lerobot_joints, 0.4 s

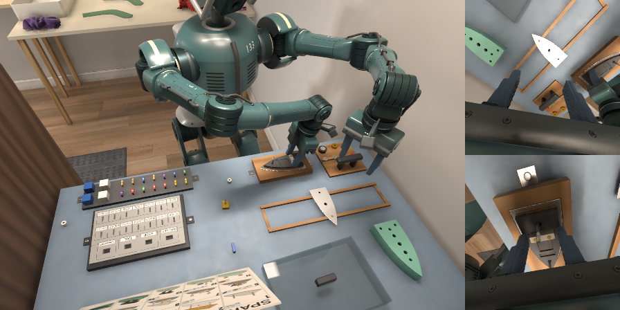R joints 95 -12 -104 79 -79 88 14, 357 107 48, -5 -20 -98, 97 -25 0, 44. L joints 103 20 -85 64 97 -103 -30, 559 120 231, 0 -1 -100, -97 -25 0, 66. Torso joints 374. Base. Camera 804 -359 743, -59 31 -74, 47 88 0
{"right_j1.pos": 95.2, "right_j2.pos": -12.3, "right_j3.pos": -104.2, "right_j4.pos": 79.1, "right_j5.pos": -78.9, "right_j6.pos": 87.5, "right_j7.pos": 13.9, "right_grip.pos": 40, "left_j1.pos": 102.8, "left_j2.pos": 19.9, "left_j3.pos": -85.2, "left_j4.pos": 64.0, "left_j5.pos": 97.4, "left_j6.pos": -103.0, "left_j7.pos": -30.1, "left_grip.pos": 60, "t1.pos": 374.2, "forward.pos": 0.0, "left.pos": 0.0, "turn_left.pos": 0.0}

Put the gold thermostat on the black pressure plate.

{"right_j1.pos": 96.8, "right_j2.pos": -12.0, "right_j3.pos": -102.6, "right_j4.pos": 79.6, "right_j5.pos": -77.7, "right_j6.pos": 89.0, "right_j7.pos": 13.9, "right_grip.pos": 40, "left_j1.pos": 102.9, "left_j2.pos": 19.8, "left_j3.pos": -85.2, "left_j4.pos": 64.1, "left_j5.pos": 97.4, "left_j6.pos": -103.0, "left_j7.pos": -30.0, "left_grip.pos": 60, "t1.pos": 374.4, "forward.pos": -0.2, "left.pos": -0.2, "turn_left.pos": 0.0}
